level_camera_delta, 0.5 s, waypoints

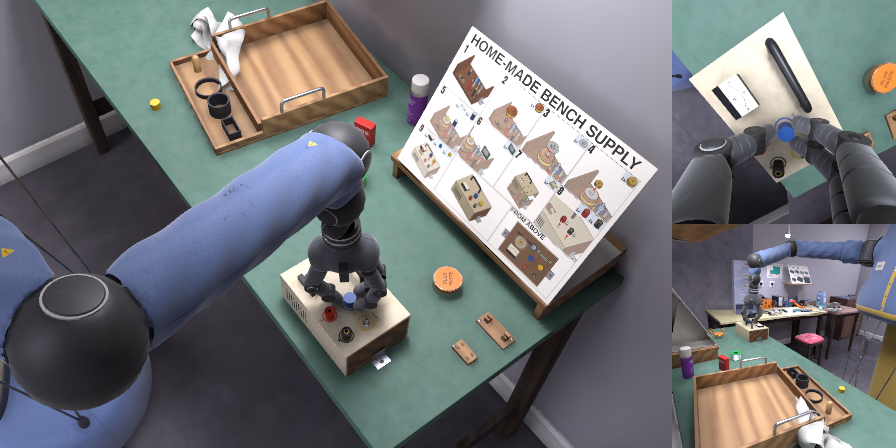R 19 1057 627, 6 100 -1, 100 -6 1, 17, tips 0 -21 176, 15 19 177, -15 19 178. Base. Camera 1159, 0 80 59, 100 0 0

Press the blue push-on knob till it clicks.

R500485500501500506504t500498500i500502501m500503501 B500500500
